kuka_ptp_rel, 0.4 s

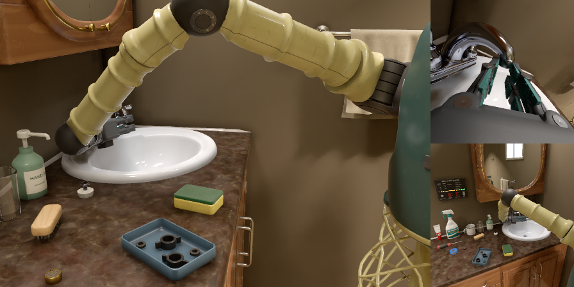R joints 115 12 -40 83 136 82 -59, 524 -785 83, -85 -52 -8, -53 82 23, 23. Torso joints 507. Camera 1003 315 397, -57 -76 -31, -80 60 1

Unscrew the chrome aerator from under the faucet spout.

PTP_REL {A1 -0.18, A2 -0.22, A3 -0.26, A4 -0.22, A5 -0.54, A6 0.12, A7 0.02}
GRIP(0.0)
